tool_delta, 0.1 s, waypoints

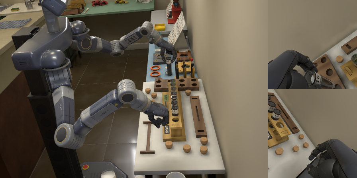R 20 711 918, 0 100 0, 94 0 34, 0, tips 17 47 121, 21 73 125, 5 33 83, -10 40 66, -21 39 59. L 130 725 1561, 2 100 0, -100 2 8, 25, tips 15 -26 125, 23 -66 126, 6 -66 126, -10 -40 60, -21 -41 54. Base. Camera 929, -6 50 87, 99 11 0

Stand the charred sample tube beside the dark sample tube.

R499500500500500500501t498500499i501501501m500500500r500500500l500500500 L547499449498500500485t501487497i500506498m500507498r500499496l500500498 B500500500
